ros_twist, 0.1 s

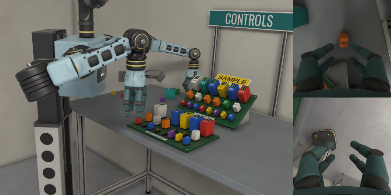R 298 -384 222, 0 0 -100, -10 -99 0, 36, tips 18 -26 131, 19 26 131, -19 26 131, -19 -26 131. L 562 455 64, 2 -14 -99, 98 19 -1, 36, tips 18 26 131, 19 -26 131, -19 -26 131, -19 26 131. Base. Camera 379 -1309 541, -5 96 -28, 100 6 2

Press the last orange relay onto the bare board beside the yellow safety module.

right_twist: {linear: {x: -0.005, y: 0.002, z: 0.002}, angular: {x: 0.00, y: 0.00, z: 0.00}}
right_gripper: {position: 0.036}
right_thumb: {thumb_x: 0.000, thumb_y: 0.000, thumb_z: 0.000}
right_index: {index_x: 0.000, index_y: 0.000, index_z: 0.000}
right_middle: {middle_x: 0.000, middle_y: 0.000, middle_z: 0.000}
right_ring: {ring_x: 0.000, ring_y: 0.000, ring_z: 0.000}
left_twist: {linear: {x: -0.006, y: 0.002, z: -0.002}, angular: {x: -0.01, y: 0.04, z: 0.04}}
left_gripper: {position: 0.035}
left_thumb: {thumb_x: 0.000, thumb_y: 0.000, thumb_z: 0.000}
left_index: {index_x: 0.000, index_y: 0.000, index_z: 0.000}
left_middle: {middle_x: 0.000, middle_y: 0.000, middle_z: 0.000}
left_ring: {ring_x: 0.000, ring_y: 0.000, ring_z: 0.000}
cmd_vel: {linear: {x: 0.000, y: 0.000}, angular: {z: 0.00}}
